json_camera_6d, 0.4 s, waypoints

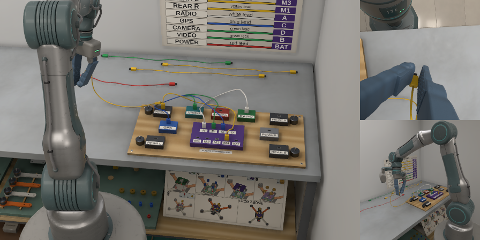R -316 -116 1683, -18 86 48, -86 -37 34, 11. Base. Camera 1964, -3 -76 -65
{"arm": {"position": [-0.316, -0.116, 1.683], "rotation": [-0.473, 0.349, -0.809, -0.863, -0.370, 0.345], "gripper": 0.011}, "base": [0.000, 0.000, 0.000]}

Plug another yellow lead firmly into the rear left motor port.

{"arm": {"position": [-0.178, -0.068, 1.647], "rotation": [-0.221, 0.639, -0.737, -0.974, -0.181, 0.135], "gripper": 0.000}, "base": [0.000, 0.000, 0.000]}
